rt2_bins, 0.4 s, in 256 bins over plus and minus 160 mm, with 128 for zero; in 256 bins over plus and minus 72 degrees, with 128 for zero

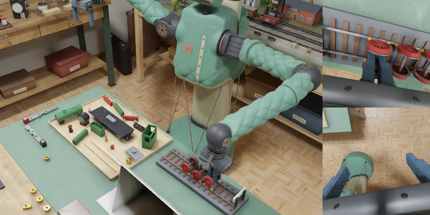R 558 -448 330, 0 0 -100, 0 -100 0, 110. L 864 551 69, 0 0 -100, -12 -99 0, 7. Base. Camera 1679 924 1047, -64 -49 -60, -61 79 1

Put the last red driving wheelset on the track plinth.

0 128 128 128 128 128 128 0 128 128 120 128 128 128 255 128 128 128
